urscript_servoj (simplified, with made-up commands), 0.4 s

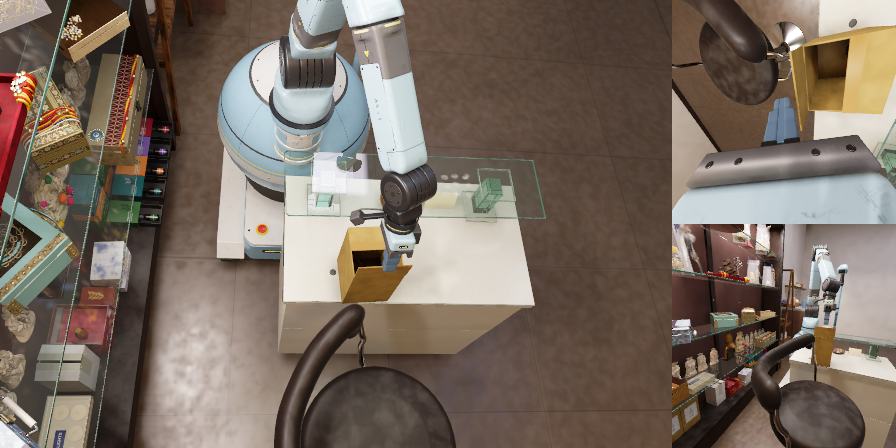R joints -8 14 14 120 -18 29 -59, 716 179 802, 34 3 -94, -94 -7 -34, 0. Camera 1157 -97 1881, -44 13 -89, 3 99 13
servoj([-0.1314, 0.2420, 0.2465, 2.0861, -0.3202, 0.5083, -1.0255])
rq_move(255)

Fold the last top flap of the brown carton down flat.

servoj([-0.2025, 0.2728, 0.1722, 2.1384, -0.3551, 0.4199, -0.9797])
